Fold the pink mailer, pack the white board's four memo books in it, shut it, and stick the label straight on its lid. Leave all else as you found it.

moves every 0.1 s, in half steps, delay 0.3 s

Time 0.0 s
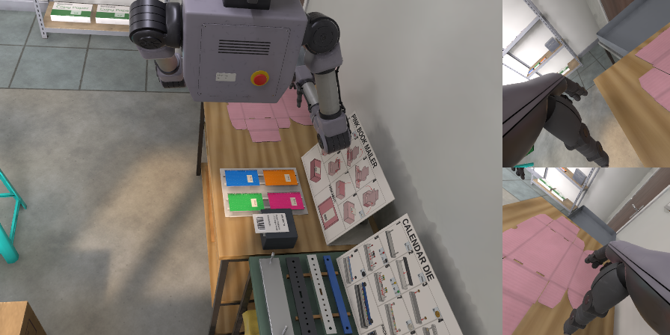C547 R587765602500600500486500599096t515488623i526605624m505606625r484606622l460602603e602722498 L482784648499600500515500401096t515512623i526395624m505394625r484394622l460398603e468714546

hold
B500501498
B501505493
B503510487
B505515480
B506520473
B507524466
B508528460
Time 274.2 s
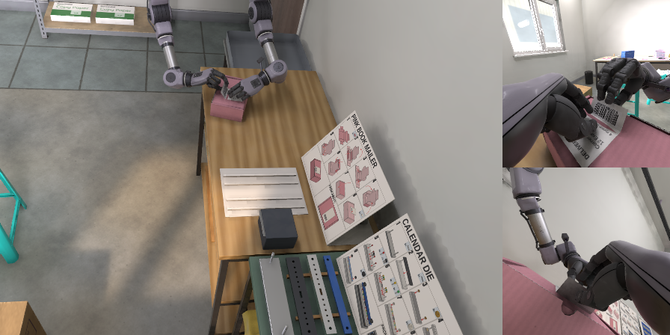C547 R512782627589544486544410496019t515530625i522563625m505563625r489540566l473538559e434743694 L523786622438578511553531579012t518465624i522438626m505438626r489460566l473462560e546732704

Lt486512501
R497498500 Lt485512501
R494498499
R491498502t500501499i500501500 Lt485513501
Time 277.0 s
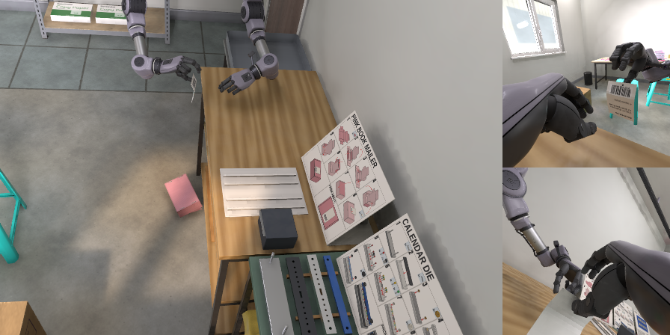C547 R480771626586550490550413495048t515515624i523577625m505577625r489540566l473538559e406741699 L512782623438578511553531579015t515468625i522438626m505438626r489460566l473462560e537736709

Rt500501500
Rt500501500
hold
hold
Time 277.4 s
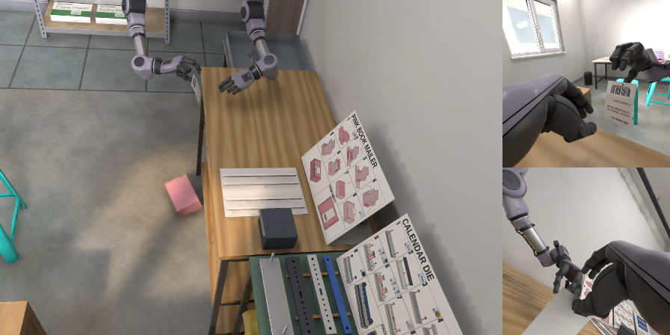C547 R480771626586550490550413495047t515515624i523577625m505577625r489540566l473538559e406741699 L512782623438578511553531579015t515468625i522438626m505438626r489460566l473462560e537736709

hold
hold
hold
hold
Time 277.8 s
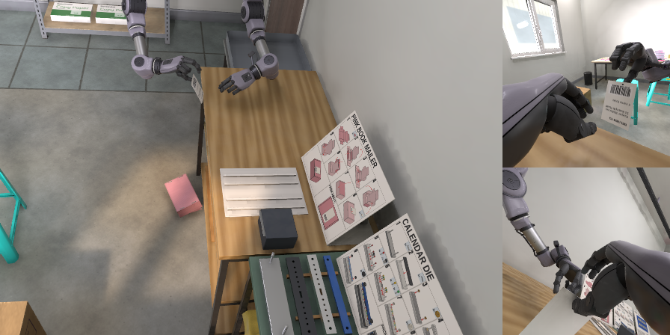C547 R480771626586550490550413495047t515516624i523577625m505577625r489540566l473538559e406741699 L512782623438578511553531579015t515468625i522438626m505438626r489460566l473462560e537736709

hold
Rt501501500
R497498500501500502500
R480486503502502509500
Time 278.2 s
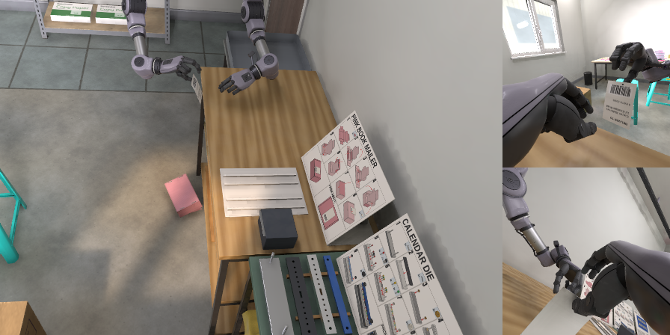C547 R480771626586550490550413495047t515516624i523577625m505577625r489540566l473538559e406741699 L512782623438578511553531579015t515468625i522438626m505438626r489460566l473462560e537736709

R458470504502502516500
R446462508501502522500
R449462506503502523500 L497500500
R455464504503502523500t499500500
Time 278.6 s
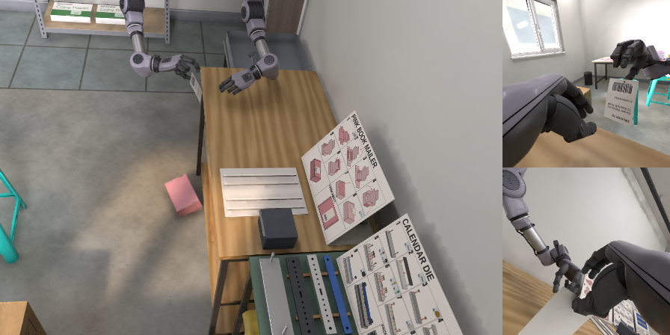C547 R477769626584554490553416493046t516517624i523577625m505577625r489540566l473538559e403740700 L513782623438578511553531579015t515468625i522438626m505438626r489460566l473462560e537736709

R457466503504502525500t499499500
R460472500505504526500
R465478497503504528500
R471482495505502529500
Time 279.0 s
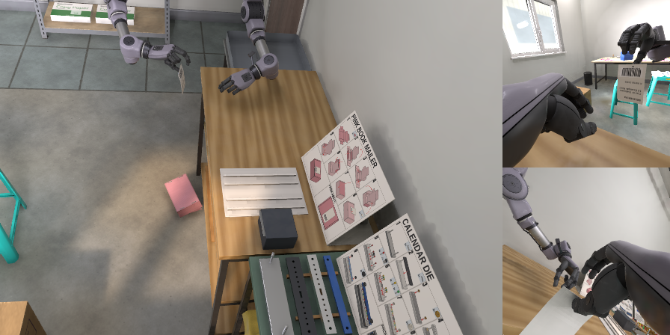C547 R466761628572568490568427491046t515517624i523577625m505577625r489540566l473538559e385733702 L512782623438578511553531579015t515468625i522438626m505438626r489460566l473462560e537736709

R471484492506502531500
R473486491506502531500
R474488492504502532500
R477488493506504534500
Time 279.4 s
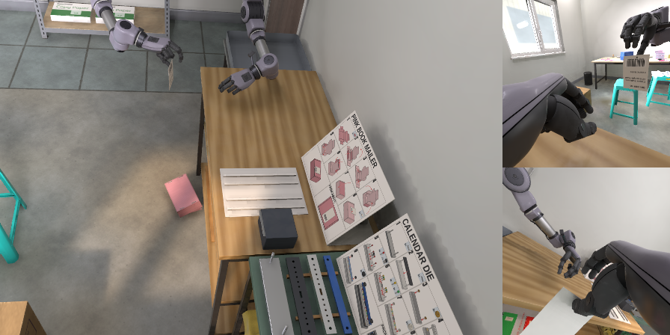C547 R458757627555583491582444487047t515516624i523577625m505577625r489540566l473538559e369721697 L512782623438578511553531579015t515468625i522438626m505438626r489460566l473462560e537736709

R478488491506504538500
R480490490506502538500
R480490490509502538500
R481492492510504540500
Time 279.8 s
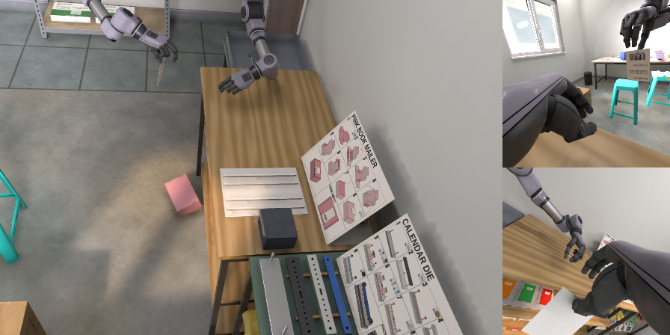C547 R450755625529596494594471482047t515516624i523577625m505577625r489540566l473538559e357704682 L512782623438578511553531579015t515468625i522438626m505438626r489460566l473462560e537736709

R483494491510504543500
R486496491508504544500
R488496491510504546500
R488498491511504547500
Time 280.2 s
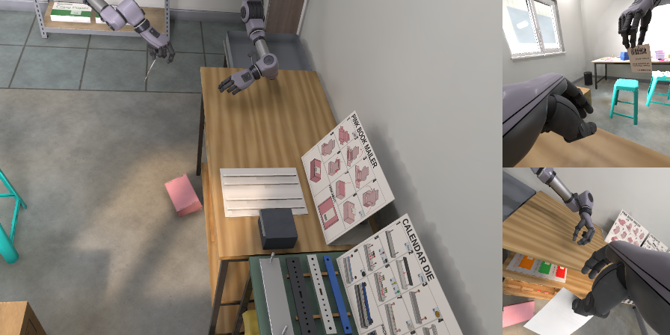C547 R446753623502600500598498480047t515516624i523577625m505577625r489540566l473538559e357700674 L512782623438578511553531579015t515468625i522438626m505438626r489460566l473462560e537736709

R494500492512504546500
R498498497510502530500t501500500
hold
hold
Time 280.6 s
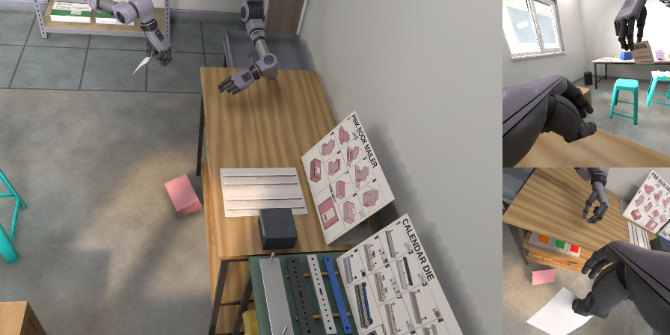C547 R441753621469595507592532477047t515516624i523577625m505578625r489540566l473538559e369714668 L512782623438578511553531579015t515468625i522438626m505438626r489460566l473462560e537736709

hold
hold
hold
Rt499500499
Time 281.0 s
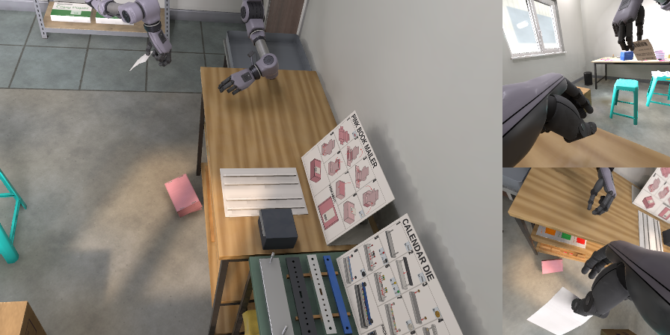C547 R440752621461591510589541478047t516516624i523577625m505578625r489540566l473538559e378721666 L512782623438578511553531579015t515468625i522438626m505438626r489460566l473462560e537736709

R502500499
Rt499500500
hold
hold
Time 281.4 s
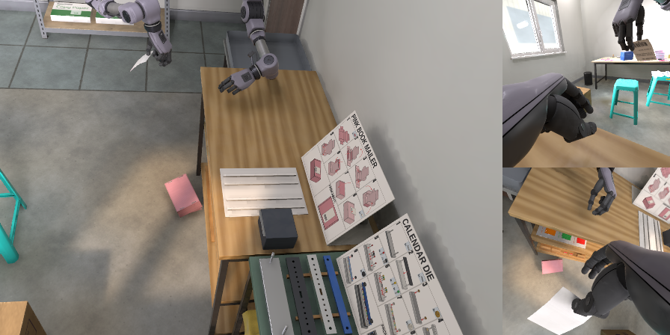C547 R441752621461591510589541478047t515516624i523577625m505578625r489540566l473538559e379721666 L512782623438578511553531579015t515468625i522438626m505438626r489460566l473462560e537736709

hold
R501500502
hold
B500498502
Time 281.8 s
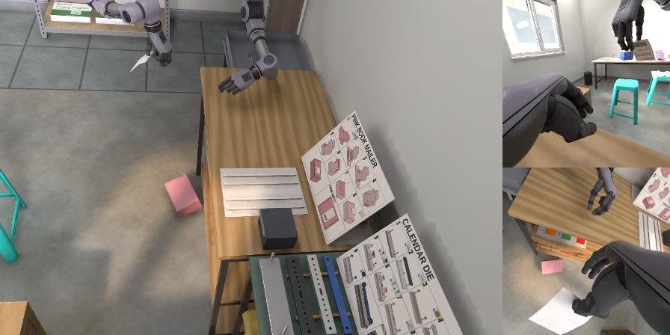C547 R441752621461591510589541478047t515516624i523577625m505578625r489540566l473538559e379721666 L512782623438578511553531579015t515468625i522438626m505438626r489460566l473462560e537736709

Rt501500500 B500494507
B499488514
R499500498498500501500 B499483521
B499477528
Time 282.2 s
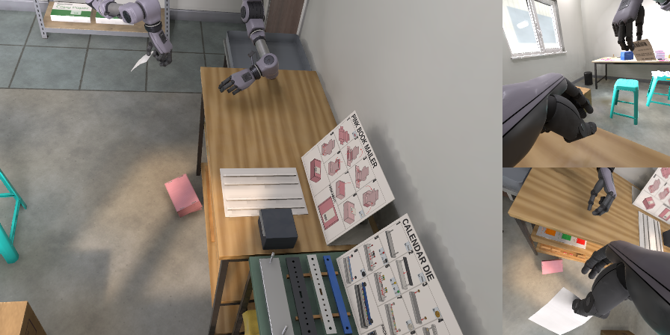C547 R441752621461591510589540479047t515516624i523577625m505578625r489540566l473538559e379721665 L513782623438578510552531579015t515468625i522438626m505438626r489460566l473462560e536736709

B499472534
B499467539
B499462546
Rt499500500 B500458551
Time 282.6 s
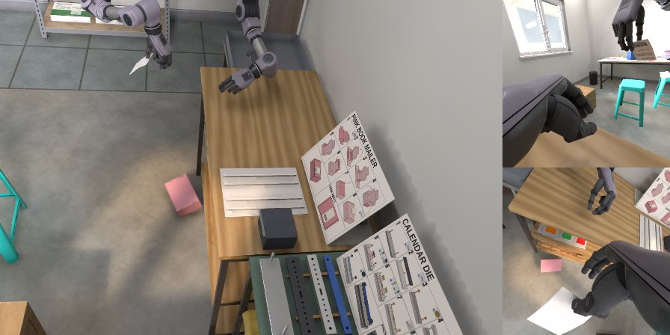C547 R441752615459591506590541486047t515516624i523577625m505578625r489540566l473538559e376722654 L512782623438578505546531583015t515468625i522438626m505438626r489460566l473462560e529736711

B500453557
B500450560
B499447564
B500444569
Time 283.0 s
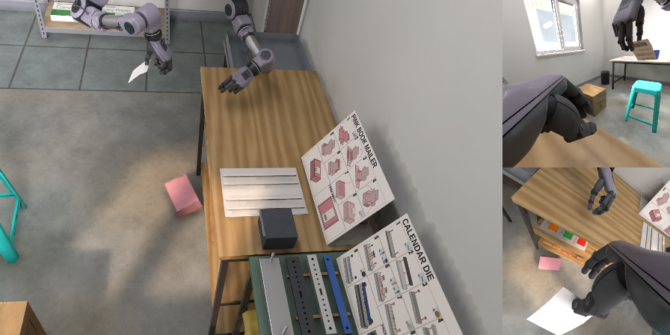C547 R443753603459591500591541500047t515516624i523577625m505578625r489540566l473538559e372722631 L511782622437578496532531589015t515468625i522438626m505438626r489460566l473462560e515736712

B500440573
B500437577
R498498497t500500501 B500435579
B501432582
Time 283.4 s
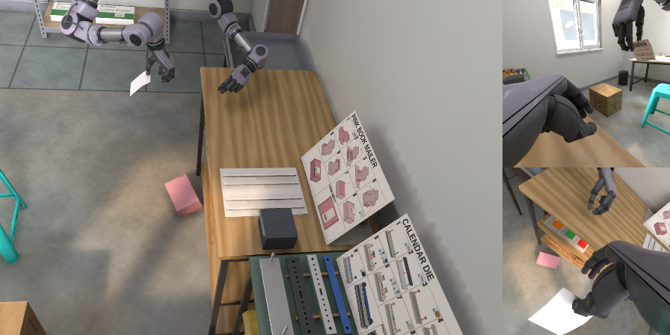C547 R447753591460591492590541516047t515516624i523577625m505578625r489540566l473538559e372722610 L511782622439578484516531594015t515468625i522438626m505438626r489460566l473462560e501736710

B501431583
Rt501501500 B501430584
B501431583
B501432583
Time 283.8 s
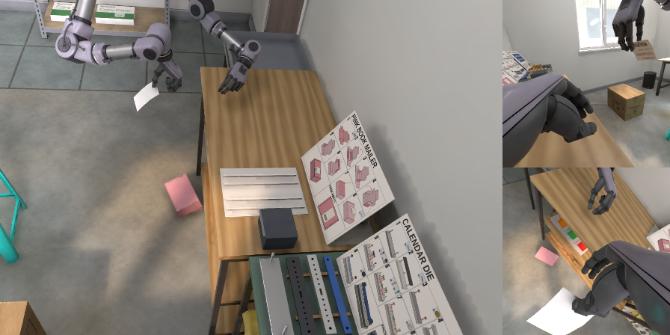C547 R457752572463591481582541540047t515516625i523577625m505578625r489540566l473538559e381721566 L510782620446578468489531594015t515468625i522438626m505438626r489460566l473462560e474736702

B501433582
B501433581
Rt500499499 B501433581
B500436577
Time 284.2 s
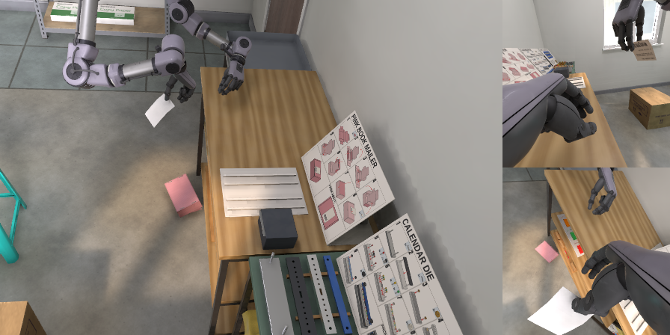C547 R471752559469591473569541560046t515517625i523577625m505578625r489540566l473538559e399721534 L510782619456578456466531589015t515468625i522438626m505438626r489460566l473462560e454736688

B500438576
B500440573
B500445567
B500447564
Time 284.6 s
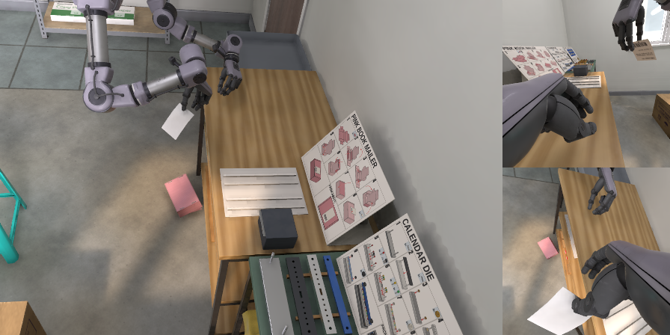C547 R484752551476591467555541573047t515516624i523577625m505578625r489540566l473538559e416721514 L510782618466578447448531580015t515468625i522438626m505438626r489460566l473462560e443736676

Rt499500500 B500451559
B499455554
B499459550
B499465543
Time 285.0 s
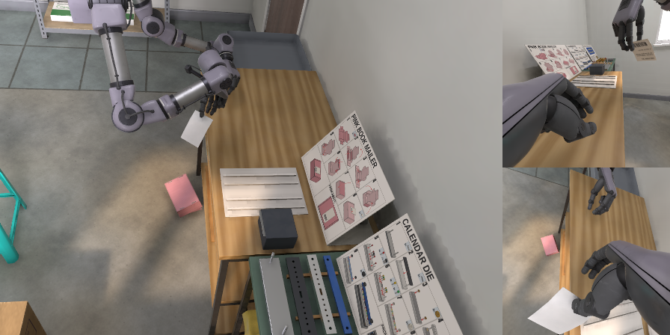C547 R501752545484591462537541583047t515516624i523577625m505578625r489540566l473538559e446721492 L511782616479578441431531566015t515468625i522438626m505438626r489460566l473462560e431736655

B499469538
B499474532
B499479526
B500485518
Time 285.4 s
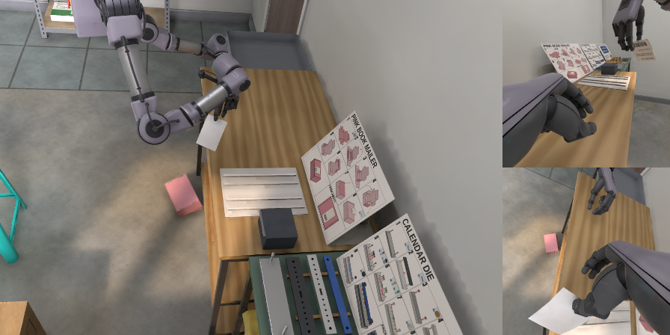C547 R510752544488591461526541587047t514516624i523577625m505578625r489540566l473538559e460721485 L511782615486578439424531557015t515468625i522438626m505438626r489460566l473462560e427736646

Rt501500501 B500490512
B500495506
hold
hold
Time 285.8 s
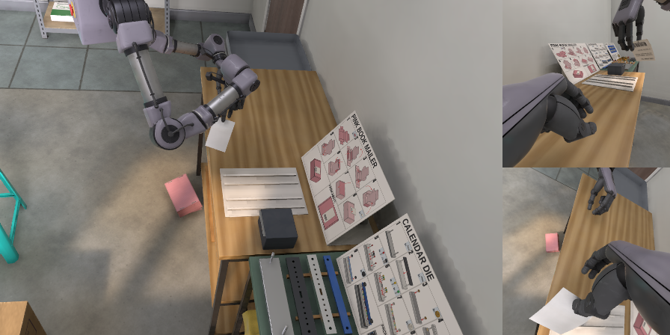C547 R516752544491591460520541589047t515516624i523577625m505578625r489540566l473538559e473721481 L512782615491578438420531551015t515468625i522438626m505438626r489460566l473462560e425736638

hold
Rt500501500
hold
hold
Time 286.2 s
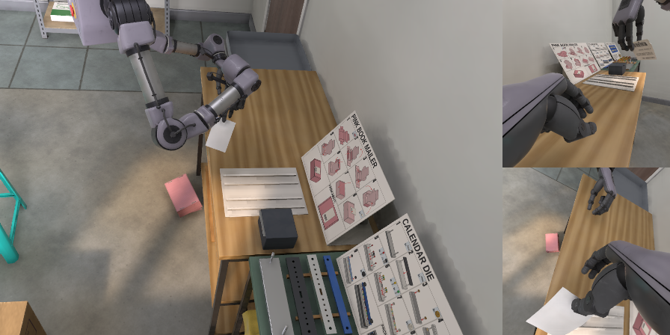C547 R516752544492591460520541589047t515516625i523577625m505578625r489540566l473538559e473721481 L512782615491578438420531551015t515468625i522438626m505438626r489460566l473462560e425736638

R466502488503496500500t500500499 L453488514506492501500t500502500i500498500m500498500
R430504478504492499500 L404476526511486504500t500501500i500499500m500499500
R413510471504490499500 L375480525512484506500t500504500i500496500m500496500
R419510474504490499500 L382480530512482506500t501500500i500500499m500499500
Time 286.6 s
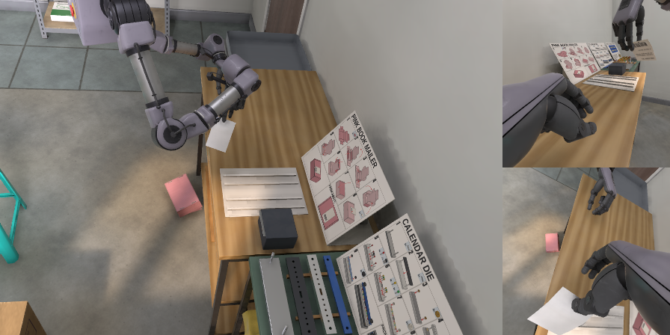C547 R515752544492592461519540589046t515516625i523577625m505578625r489540566l473538559e473721481 L511781616491578438419531550015t515468625i522438626m505438626r489460566l473462560e425736638

R426512476506490501500 L391482533511484504500t500503500i500497500m500497500
R427516477507490500500t499500500 L397488531509484506500t500501500i500499500m500500499
R431518479507492500500 L405492530509484506500t500504500i500496500m500496500
R435520481507492502500 L410496531509486506500t500501500i500499500m500499500
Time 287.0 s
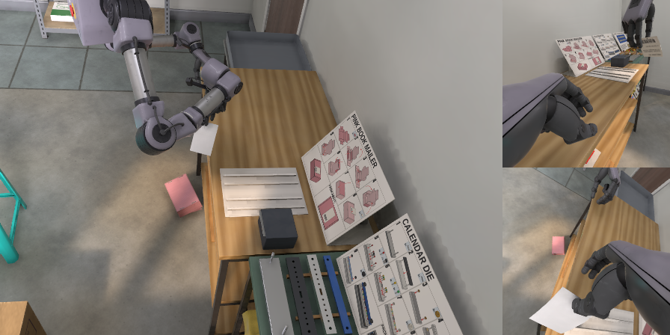C547 R498754538496593463513538592047t515516624i523577625m505578625r489540566l473538559e466709464 L486776623496584446412523542020t515471625i522436625m505435626r489460566l473462560e397743635

R441522485507492502500 L420498534509486506500t500503500i500497500m500496500
R446524486507492500500 L430498533508484507500t500501500i500499500m500499500
R459522489506492501500 L446500528506486505500t500504500i500496500m500496500
R468518491506494501500t500499500 L460502523505490504500t500501500i500499500m500499500
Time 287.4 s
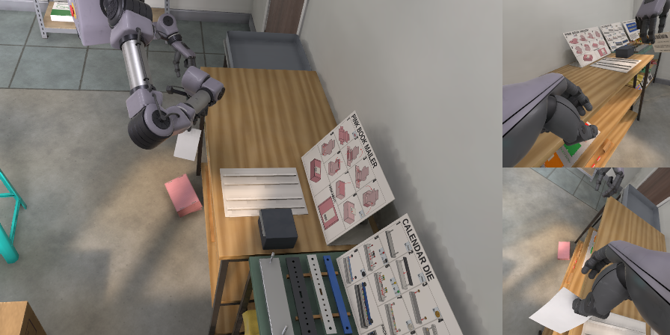C547 R481759533498595468506532594047t515516624i523577625m505578625r489540566l473538559e466686451 L464775631499588453406516531026t515474625i522432625m505432625r489460566l473462560e366739643

R475516494504496499500t500499501 L467506523505492504500t500504500i500497500m500497500
R478516494503496500500 L467510523505490504500t500501500i500499500m500499500
R474524495506496501500 L459516526504488505500t500504500i500496500m500497500
R469532496506494501500t501500500 L453522531505486506500t500501500i500499500m500499500
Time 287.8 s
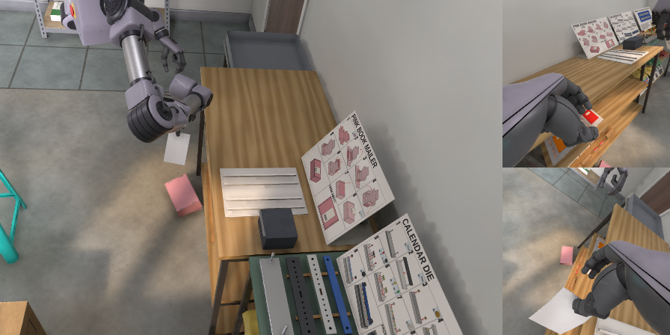C547 R474764531500596471501529596047t514515624i523577625m505578625r489540566l473538559e466679449 L454775636500590457404512524032t515477625i523430625m505429625r489460566l473462560e353732650

R469538496506494501500 L451530532506486505500t500504500i500497500m500497500
R469544496508494501500t501501500 L453536534506486505500t500501500i500499500m500499500
R472550493508494501500 L456544531506484505500t500504500i500497500m500496500
R476554495507494500500 L462548529506486505500t500501500i500499500m500499500
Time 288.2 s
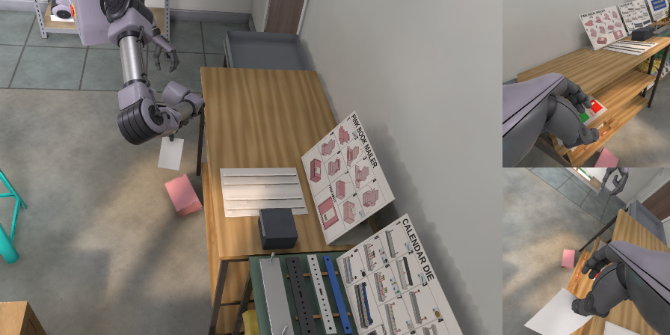C547 R468770531501597475497525597048t515515625i523577625m505578625r489540566l473538559e457684448 L444780643501592460401507514038t515479625i523427625m505427625r489460566l473462560e343724656

R479560499507494500500 L466554531505486506500t500504500i500497500m500497500
R481564502507496500500 L469558531504484505500t500501500i500499500m500499500
R487566503507496500500t500500499 L473560531504484505500t500504500i500496500m500496500
R488564501507494502500 L479560529504486505500t500506500i501494500m500494500
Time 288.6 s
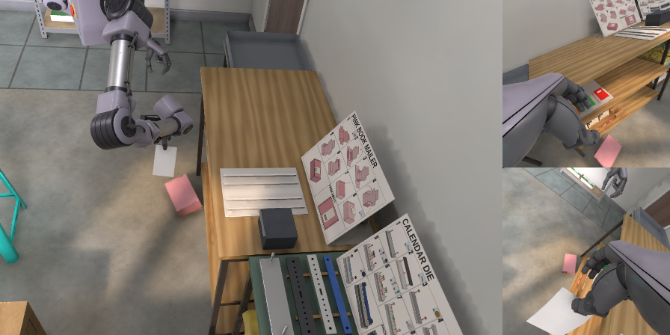C547 R462782530502598481493519598047t516516625i523577625m505578625r489540566l473538559e437695451 L436791650501593464400503503043t515482625i523424625m505424625r489460566l473462560e338719657

R494540502t499500499 L489540519t500509500i501491500m500491500
R501514502502500499500 Lt501510500i501490500m500490500
Rt499499500 Lt501511500i501489500m500489500
Lt500511500i501489500m500489500
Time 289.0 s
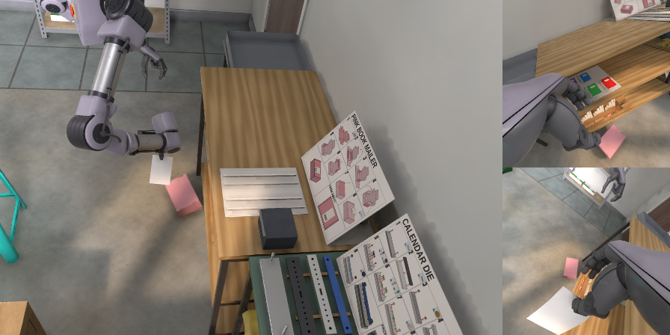C547 R459794531501599486490514598046t516516624i523577625m505578625r489540566l473538559e424704458 L431802656502594465400500494054t514487625i524419625m505419625r489460566l473462560e338721654

R498500501 Lt500511500i501490500m500489500
Lt500508500i501493500
L501500502500498500500
Rt500500501
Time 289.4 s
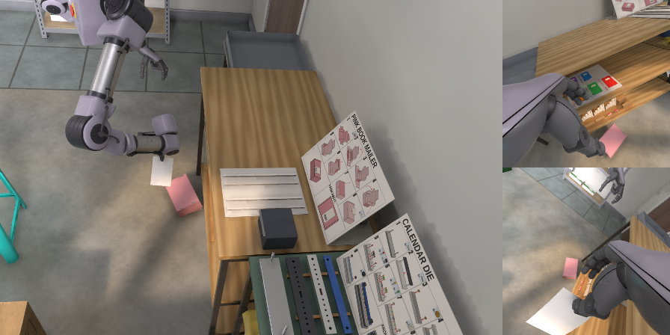C547 R460795531502599486490514599047t515516624i523577625m505578625r489540566l473538559e423706459 L431802656502594466400500494086t515504625i525402626m505403626r489460566l473462560e338721653

L500500503
hold
Rt501501500 L500498500
hold
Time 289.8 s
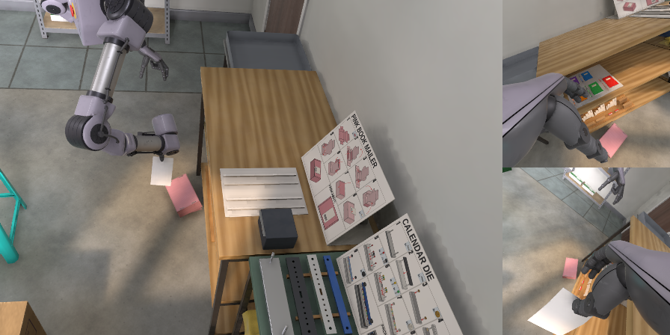C547 R460795531502599486490514599047t515515624i523577625m505578625r489540566l473538559e422706459 L431802656502594466400500493093t515507624i525399626m505399626r489460566l473462560e338721653

L500502500
R500506500 L500506500
R500512500e502512499 L500512500e500512500
R500518500e503520498 L500518500e497520502
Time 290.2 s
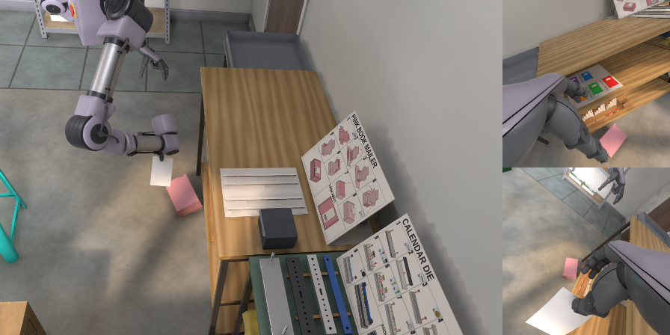C547 R460795531502599486490514599046t515516625i523577625m505578625r489540566l473538559e422706459 L431802656502594466400500493093t515507624i525399626m505399626r489460566l473462560e338721653

R500524500e503526498 L500524500e497526502
R500530500e502530499 L500530500e498530501
R500538500e502538499 L500538500e500538500
R500542500e500542500 L500542500e500542500
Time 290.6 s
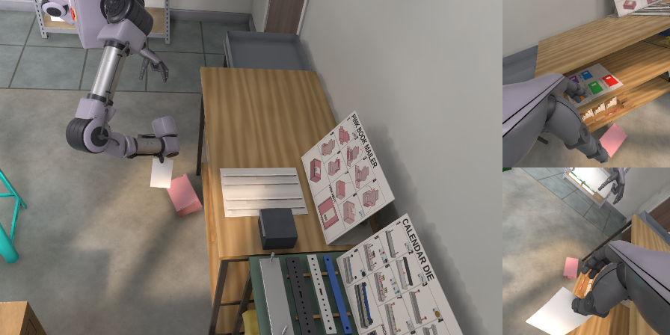C547 R460799531502599486490514599046t515516625i523577625m505578625r489540566l473538559e422710459 L431806656502594466400500493093t515507624i525399626m505399626r489460566l473462560e338725653

R500546500t500499499e498544504 L500546500e502544496
R500552500e493550508 L500552500e505548494
R500550500e495548506 L500550500e504546495
R500542500t499500500e500542500 L500542500e500540500
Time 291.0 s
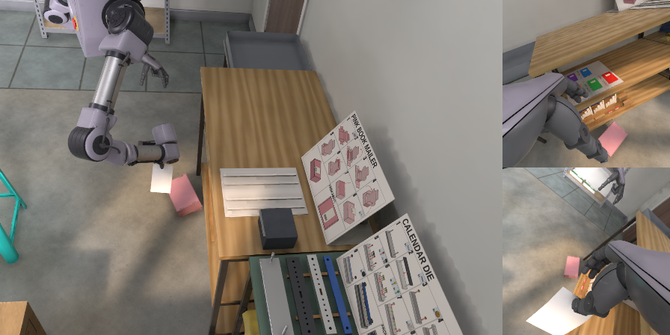C547 R460808531502599486490514599047t515516624i523577625m505578625r489540566l473538559e422719459 L431816656502594466400500493093t515507624i525399626m505399626r489460566l473462560e339734653

R500542500e500542500 L500542500e500542500
R500540500e502540499 L500540500e500540500
R500542500e500542500 L500542500e500542500
R500542500e500542500 L500542500e500542500
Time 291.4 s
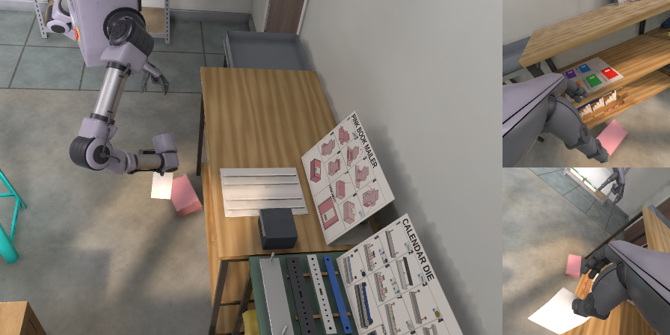C547 R460817531502599486490514599047t515516624i523577625m505578625r489540566l473538559e421727460 L431825656502594466400500493093t515507624i525399626m505399626r489460566l473462560e339742652

R500542500t500500501e500542500 L500542500e500542500
R500540500e502542499 L500542500e500542500
R500540500e500540500 L500540500e500540500
R502542499t501500500e500542500 L500542500e500542500
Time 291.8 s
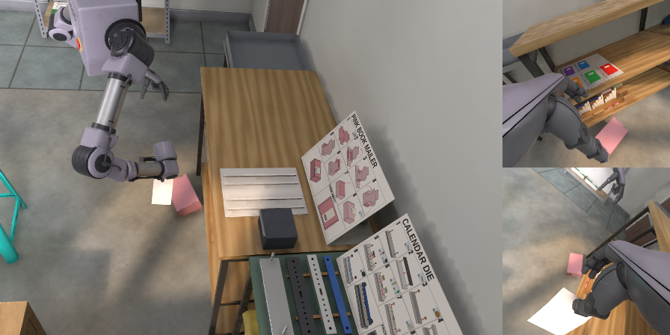C547 R460827531502599486490514599047t514516624i523577625m505578625r489540566l473538559e421736460 L431834656502594466400500493093t515507624i525399626m505399626r489460566l473462560e339751652

R500540500e502540499 L500538500e498540501
R500542500e500542500 L500542500e500542500
R500540500e500540500 L500542500e500540500
R500540500e500540500 L500540500e500540500
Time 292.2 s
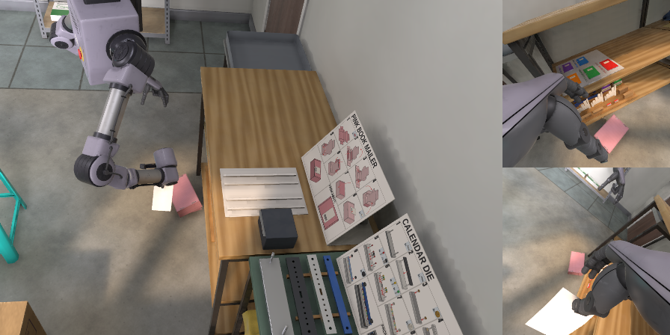C547 R460837531502599486490514599047t515516625i523577625m505578625r489540566l473538559e421747460 L431844656502594466400500493093t515507624i525399626m505399626r489460566l473462560e339763652

R500538500e502540499 L500538500e498538501
R500540500t500501500e502540499 L500538500e498540501
R500542500e500542500 L500542500e500542500
R500542500e500542500 L500542500e500542500
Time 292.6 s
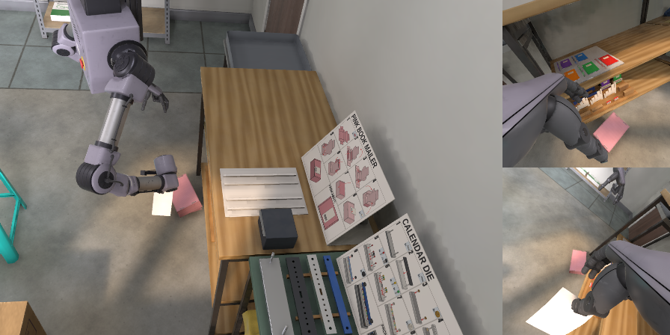C547 R460845531502599486490514599047t515516625i523577625m505578625r489540566l473538559e421754460 L431852656502594466400500493093t515507624i525399626m505399626r489460566l473462560e339769652

R500544500e498544501 L500544500e502544499
R500540500e500540500 L500540500e500540500
R500538500e502538499 L500538500e500538500
R500540500e500540500 L500542500e500540500
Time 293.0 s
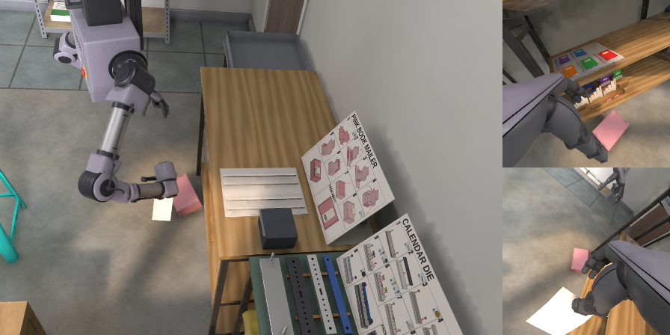C547 R460855531502599486490514599046t515516625i523577625m505578625r489540566l473538559e421765460 L431862656502594466400500493093t515507624i525399626m505399626r489460566l473462560e339781652

R500540500t499500499e502540499 L500540500e500540500
R500540500e500542500 L500540500e500540500
R500538500t499499499e502538499 L500538500e498538501
R500542500t500499500e500542500 L500542500e500542500
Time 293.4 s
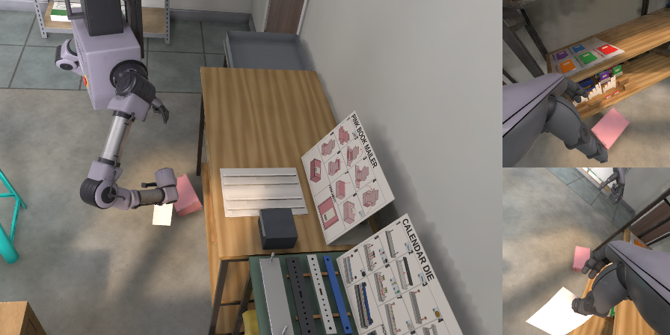C547 R460864531502599486490514599046t515516624i523577625m505578625r489540566l473538559e421774460 L431871656502594466400500493093t515507624i525399626m505399626r489460566l473462560e339790652

R500542500e500542500 L500542500e500542500
R500542500e498542501 L500542500e500540500
R500540500e502540499 L500540500e500540500
R500540500e500542500 L500540500e500540500
